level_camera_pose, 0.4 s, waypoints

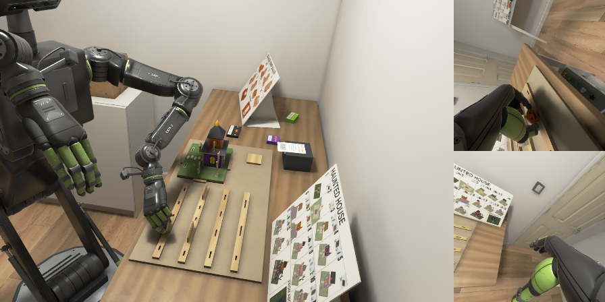R -254 378 527, 0 100 0, 83 0 -56, 96, tips 15 -12 123, 21 106 124, 4 106 125, -13 107 122, -28 104 102. L -138 769 810, 50 87 -7, 15 0 99, 18, tips 15 -23 124, 15 -69 125, 7 -43 74, -10 -40 66, -21 -39 59. Base. Camera 806, 3 52 86, 100 -7 0
R437595382500600500583500444096t500500500i500500500m500500500r500500500l500500500 L466692452550587493515500599018t500500500i500500500m500500500r500500500l500500500 B500500500

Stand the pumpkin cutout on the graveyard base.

L466689453550587493515500599003t500494499i501506499m500500495r500500496l500499497
